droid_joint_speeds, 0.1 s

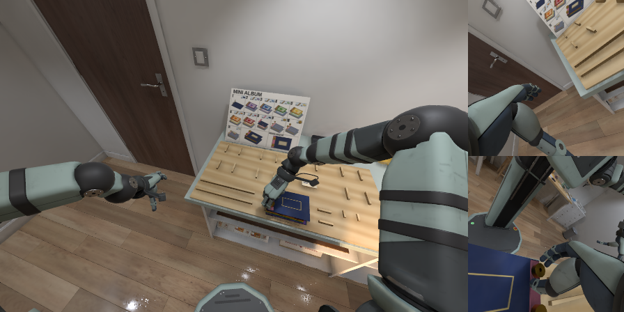R joints 130 19 8 100 -16 -53 -119, 422 -167 72, 0 0 -100, -56 83 0, 33, tips 12 17 104, 20 62 105, 5 62 105, -8 34 55. L joints 136 54 43 131 56 20 -21, 458 247 117, -1 1 -100, -100 -1 1, 81, tips 13 25 94, 18 -104 95, 4 -105 96, -11 -105 93. Torso joints 681. Base. Camera 136 -5 616, 71 -4 -71, -6 -100 0

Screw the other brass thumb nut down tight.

[-0.18, -0.95, -0.34, -0.47, -0.39, -0.82, -1.32, 0.59, 0.000, 0.000, 0.000, 0.000, 0.000, 0.000, 0.000, 0.000, 0.000, 0.000, 0.000, 0.000, 0.00, 0.00, 0.00, 0.01, 0.00, 0.00, 0.00, 0.00, 0.000, 0.000, 0.000, 0.000, 0.000, 0.000, 0.000, 0.000, 0.000, 0.000, 0.000, 0.000, 0.000, 0.000, 0.000, 0.00]
